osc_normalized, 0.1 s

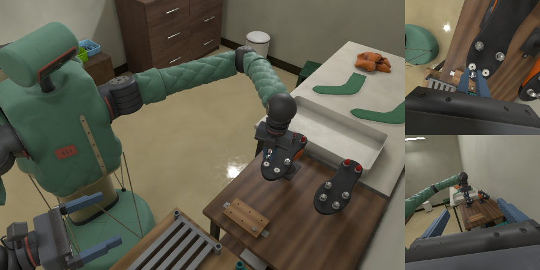R 621 -82 406, 17 98 -7, 98 -17 9, 110. L 635 470 199, 0 0 -100, 94 34 0, 15. Camera 969 -133 928, -54 48 -70, 66 75 1

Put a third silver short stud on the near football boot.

[0.000, 0.000, 0.000, 0.000, 0.000, 0.000, -1.00, -0.001, -0.003, -0.031, 0.000, 0.000, 0.000, 0.88]
